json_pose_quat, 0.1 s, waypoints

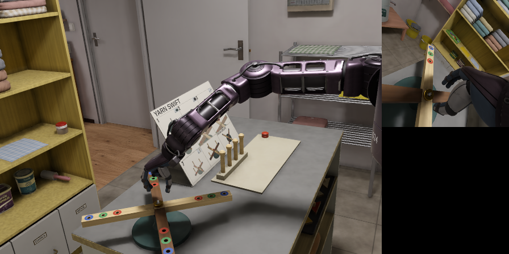R 657 -119 137, 0 -3 -100, 96 -27 0, 43, tips 13 12 104, 20 67 105, 6 68 105, -9 33 55, -18 32 50. Base. Camera 464 732 666, 9 -92 -38, -99 -7 -7
{"arm": {"position": [0.657, -0.119, 0.137], "rotation": [0.009, 0.798, 0.603, -0.010], "gripper": 0.043, "thumb": [0.013, 0.012, 0.104], "index": [0.020, 0.067, 0.105], "middle": [0.006, 0.068, 0.105], "ring": [-0.009, 0.033, 0.055], "little": [-0.018, 0.032, 0.050]}, "base": [0.000, 0.000, 0.000]}

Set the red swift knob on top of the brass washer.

{"arm": {"position": [0.608, -0.234, 0.163], "rotation": [0.009, 0.862, 0.507, -0.006], "gripper": 0.044, "thumb": [0.013, 0.011, 0.104], "index": [0.020, 0.068, 0.105], "middle": [0.005, 0.068, 0.105]}, "base": [0.000, 0.000, 0.001]}
